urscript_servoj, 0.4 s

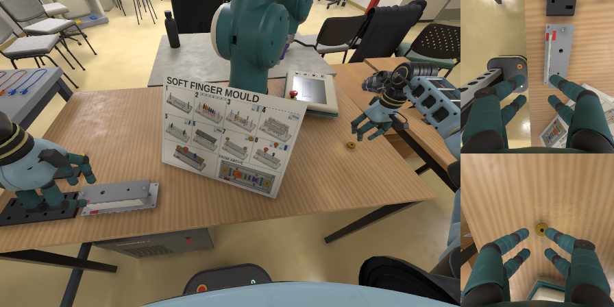R joints 67 63 -61 56 -103 91 81, 507 -548 72, 0 0 -100, 1 100 0, 23, tips 19 -20 131, 19 20 131, -19 20 131, -19 -20 131. L joints 108 83 -88 135 -74 102 53, 326 282 206, 0 0 -100, 100 -2 0, 35, tips 19 26 131, 19 -26 131, -19 -25 131, -19 26 131. Torso joints 598. Base. Camera 127 -10 540, 60 -8 -79, -13 -99 0
servoj([1.1774, 1.1002, -1.0653, 0.9774, -1.8008, 1.5961, 1.4104]) # right
rq_move(202) # right
set_thumb([0.019, -0.020, 0.131]) # right
set_index([0.019, 0.020, 0.131]) # right
set_middle([-0.019, 0.020, 0.131]) # right
set_ring([-0.019, -0.020, 0.131]) # right
servoj([1.8780, 1.4547, -1.5320, 2.3632, -1.2975, 1.7826, 0.9193]) # left
rq_move(174) # left
set_thumb([0.019, 0.026, 0.131]) # left
set_index([0.019, -0.026, 0.131]) # left
set_middle([-0.019, -0.025, 0.131]) # left
set_ring([-0.019, 0.026, 0.131]) # left
set_torso([0.598])
set_base([0.000, 0.000, 0.0000])

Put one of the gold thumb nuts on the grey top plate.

servoj([1.1206, 1.0919, -1.0729, 0.9881, -1.7907, 1.5357, 1.4296]) # right
rq_move(172) # left
set_middle([-0.019, -0.026, 0.131]) # left
set_base([0.000, 0.000, 0.0005])
